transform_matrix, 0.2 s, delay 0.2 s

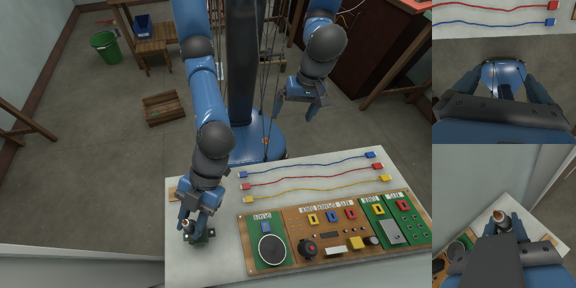R 670 -269 149, 59 -38 -71, -55 -84 0, 33. L 378 63 146, 7 -11 -99, -20 -98 9, 94. Base. Camera 750 -182 637, -52 0 -85, 10 99 -7
right matrix: 0.594 -0.550 0.587 0.670 -0.393 -0.835 -0.385 -0.269 0.702 -0.002 -0.712 0.149; gripper: 0.033
left matrix: 0.978 -0.196 0.073 0.378 -0.188 -0.976 -0.106 0.063 0.092 0.090 -0.992 0.146; gripper: 0.094
base: 0.000 0.000 0.000

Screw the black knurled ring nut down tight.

right matrix: 0.225 -0.948 0.226 0.670 -0.674 -0.319 -0.666 -0.269 0.703 -0.003 -0.711 0.148; gripper: 0.023
left matrix: 0.978 -0.196 0.073 0.378 -0.188 -0.976 -0.106 0.062 0.092 0.090 -0.992 0.146
